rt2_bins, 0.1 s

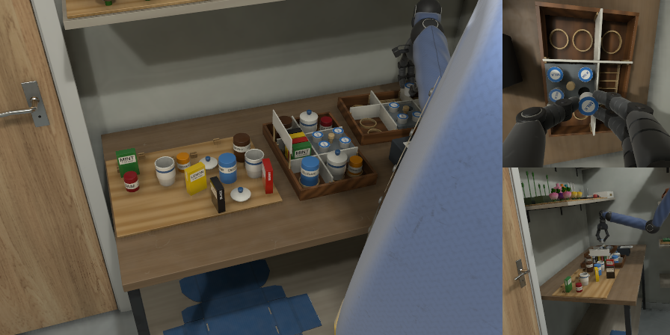R 505 -980 137, 7 -11 -99, 71 -69 12, 20, tips 0 -21 176, 15 20 178, -15 22 178. Base. Camera 2 521 1021, 48 -62 -63, -80 -60 -2

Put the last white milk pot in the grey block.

0 128 127 118 133 132 128 248 128 128 128 128 128 128 128 128 128 128 128 128
